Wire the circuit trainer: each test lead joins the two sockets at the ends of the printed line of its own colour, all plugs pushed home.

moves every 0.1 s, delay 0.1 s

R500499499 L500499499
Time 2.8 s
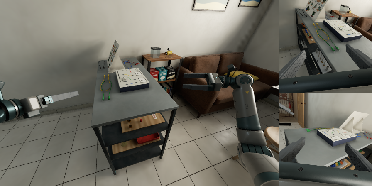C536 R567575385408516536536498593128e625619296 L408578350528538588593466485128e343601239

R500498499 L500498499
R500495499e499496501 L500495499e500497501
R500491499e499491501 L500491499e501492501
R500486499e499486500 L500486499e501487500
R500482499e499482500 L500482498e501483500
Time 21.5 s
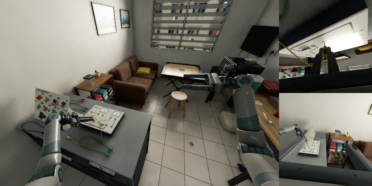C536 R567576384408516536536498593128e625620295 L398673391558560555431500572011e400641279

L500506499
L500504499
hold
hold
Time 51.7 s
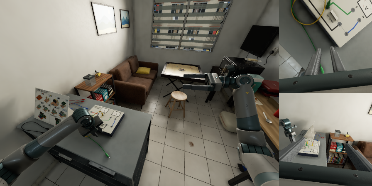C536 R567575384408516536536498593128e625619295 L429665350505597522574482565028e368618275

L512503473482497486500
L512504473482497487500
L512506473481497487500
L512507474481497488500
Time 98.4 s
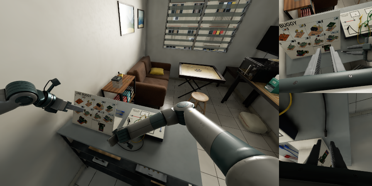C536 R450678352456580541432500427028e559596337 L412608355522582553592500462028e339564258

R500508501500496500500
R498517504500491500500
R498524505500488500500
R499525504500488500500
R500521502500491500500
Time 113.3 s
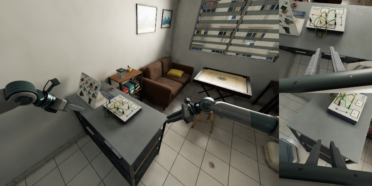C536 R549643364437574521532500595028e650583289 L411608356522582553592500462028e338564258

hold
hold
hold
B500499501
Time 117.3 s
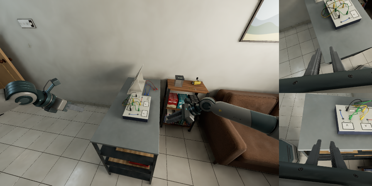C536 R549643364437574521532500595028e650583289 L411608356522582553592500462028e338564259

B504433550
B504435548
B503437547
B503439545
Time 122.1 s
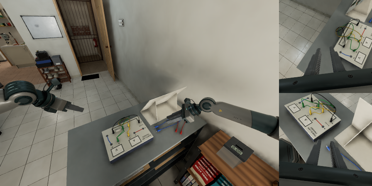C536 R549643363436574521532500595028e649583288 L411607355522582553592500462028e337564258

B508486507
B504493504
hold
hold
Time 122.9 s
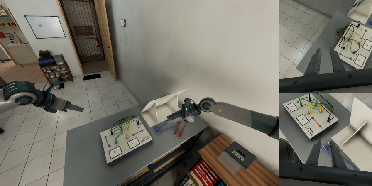C536 R549643364437575521532500595028e650583288 L411608356522582553592500462028e339564259

hold
hold
hold
hold
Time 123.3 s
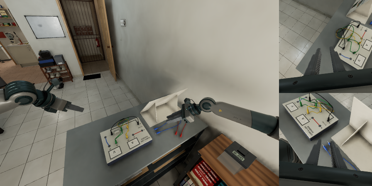C536 R549643364437575521532500595028e650583288 L411608355522582553592500462028e339564259

hold
R499507504500496499500
R498517510500492497500
R497530518500487495500
R496540523500483494500
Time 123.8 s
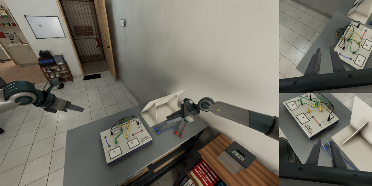C536 R549646366437576517526500597028e647586293 L411608356522582553592500462028e338564259

R495546526500480494500
R494548527500479494500
R493549525500479495500
R493548522500480495500
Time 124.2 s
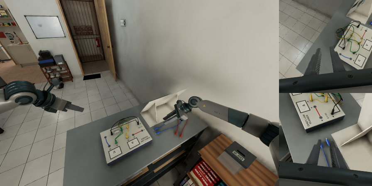C536 R547661374439579504505499600028e637593302 L411608355522582553592500462028e339564258

R493542515500483496500
R494533509500487497500
R497519503501492498500
R499508501
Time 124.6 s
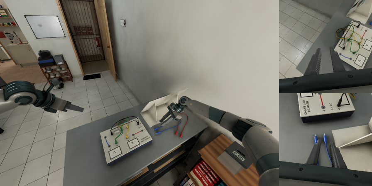C536 R545677380444582489482501598028e620602314 L412608355522582553592500462028e339564258

hold
R500500499500500499500
hold
R500499499
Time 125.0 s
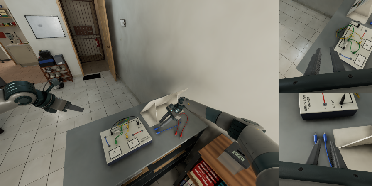C536 R545678381444582489480500598028e619602315 L411608355522582553592500462028e338564258

R499500499
R491507497500501500500
R482515495500502500500
R476523494500503500500
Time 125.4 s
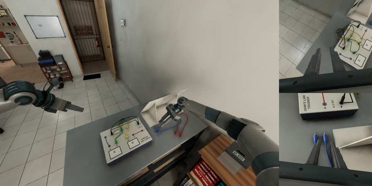C536 R544679381445583489480500598028e619602315 L412608355522582553592500462028e339564258

R478526495
R485523497501502500500
R493518498
R498511499
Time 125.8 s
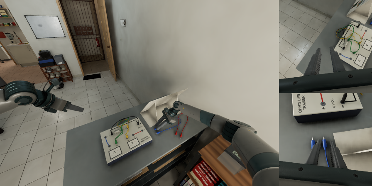C536 R536688379445583490483500599028e614608315 L412608355522582553592500462028e339564258

R500507499
hold
hold
R500500499
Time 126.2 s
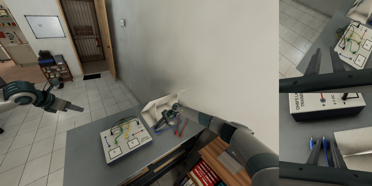C536 R536691379444583491484500599028e613609315 L412608355522582553592500462028e339564258

R500500499500500500472
hold
hold
hold
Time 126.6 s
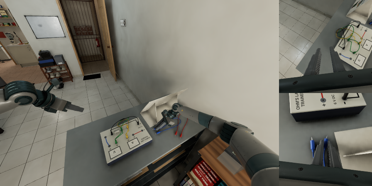C536 R536691379445583491483500599011e613609315 L411608355522582553592500462028e339564258

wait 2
R501494499
R501486499499501500500
R501476499497504500500
R501468499495507500500
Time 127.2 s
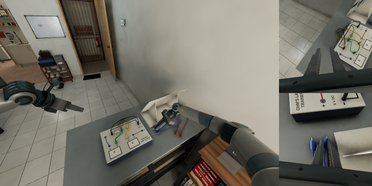C536 R536689379445583491484501599011e614607315 L412608355522582553592500462028e339564258

R501464499492512501500
R501464499490516501500
R500464498488518501500
R500464499487519501500e510482502
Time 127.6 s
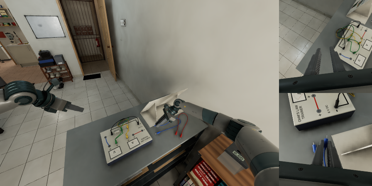C536 R536677379443582491500510599011e619602315 L412608355522582553592500462028e339564258

R499464498486519501500
R497464498486519501500
R495464496487519501500
R492465495487519501500
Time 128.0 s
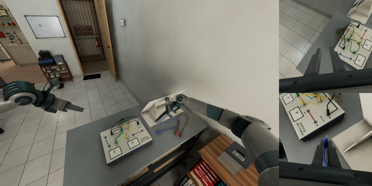C536 R535665379440580492522526594011e623596315 L411608355522582553592500462028e339564258

R489467493486519502500
R485469491486518502500
R481472489486518502500
R477476488486518501500
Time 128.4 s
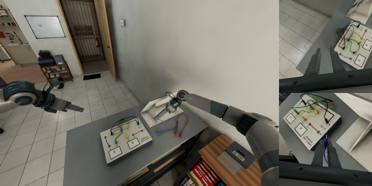C536 R531653377437578493542541581011e625592315 L411608355522582553592500462028e339564258

R474480487486518501500
R472485486485518502500
R471490484485518502500
R469492484485518502500
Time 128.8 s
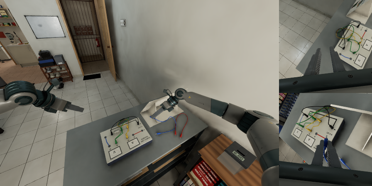C536 R522647373435576494558555561011e625590316 L412608355522582553592500462028e339564258

R469495483485518502500
R469497484485518502500
R469499484485518502500
R468499484485517502500
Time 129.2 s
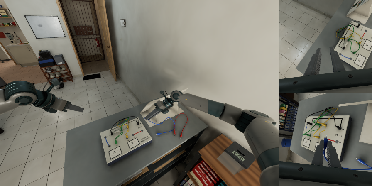C536 R511646367432573495567565536011e622591318 L412608355522582553592500462028e339564258

R469499483485517502500
R469499483484517502500
R469498483484517502500e487502509
R469498484484517502500
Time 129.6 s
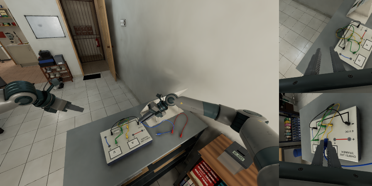C536 R501646362430571496570570512011e619593319 L412608355522582553592500462028e339564258

R468498484484517502500
R469499484484517502500
R469499483484516502500
R469499483484516502500
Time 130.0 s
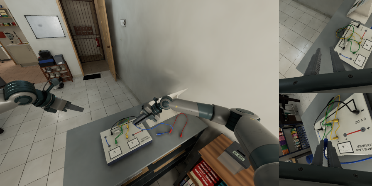C536 R488645356427569497568571480011e613594323 L412608355522582553592500462028e339564258

R469499484484516502500
R469499484483516502500
R469499484483516503500
R469499483483516503500
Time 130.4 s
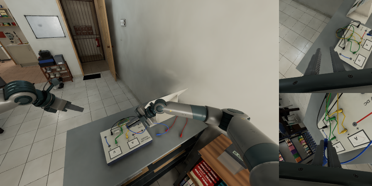C536 R477645351425567497560565454011e607597325 L412608355522582553592500462028e339564258

R469499483483516503500
R470500484483516502500
R470502484483516502500e476517502
R470505484483515503500e476519500
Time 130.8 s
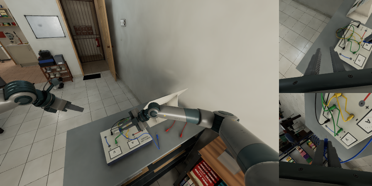C536 R466646346423564499547555431011e599603326 L412608355522582553592500462028e339564258

R471509484483515503500
R472513485482515503500
R475517486482515503500
R478521488482515503500
